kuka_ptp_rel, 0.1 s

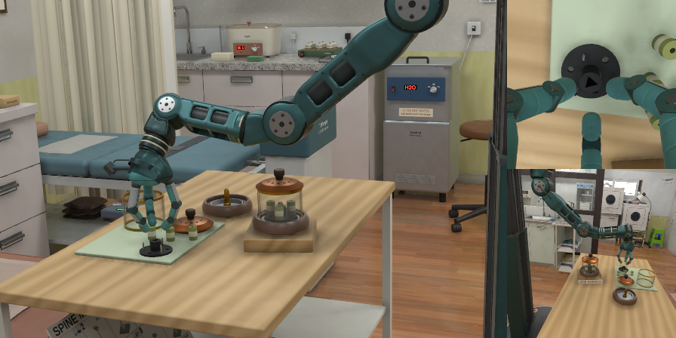R joints 9 42 58 37 -84 114, 630 -22 872, 0 0 -100, -53 -85 0, 32, tips 0 -24 152, 21 12 153, -21 12 153. Torso joints 686. Base. Camera 86 1529 1385, 20 -95 -24, -98 -19 -4

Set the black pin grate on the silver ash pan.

PTP_REL {A1 -0.03, A2 -0.01, A3 -0.88, A4 0.05, A5 0.73, A6 -0.51}
GRIP(32.2)
